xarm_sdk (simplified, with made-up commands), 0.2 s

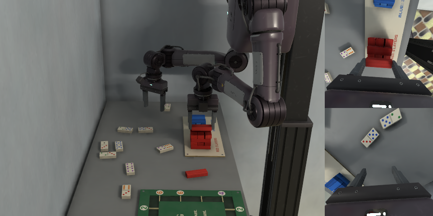R 402 -241 76, 0 0 -100, 84 -54 0, 75. L 214 -5 103, 0 0 -100, -100 0 0, 74. Base. Camera 330 1409 813, 2 -91 -41, -100 -2 0
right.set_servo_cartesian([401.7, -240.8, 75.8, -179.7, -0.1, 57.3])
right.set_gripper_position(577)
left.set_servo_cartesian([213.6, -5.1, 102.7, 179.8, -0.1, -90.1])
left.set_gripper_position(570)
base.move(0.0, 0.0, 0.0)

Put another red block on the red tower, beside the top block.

right.set_servo_cartesian([401.5, -240.7, 75.9, -179.8, -0.1, 57.3])
left.set_servo_cartesian([213.5, -5.5, 94.3, 179.9, -0.1, -90.0])
left.set_gripper_position(494)
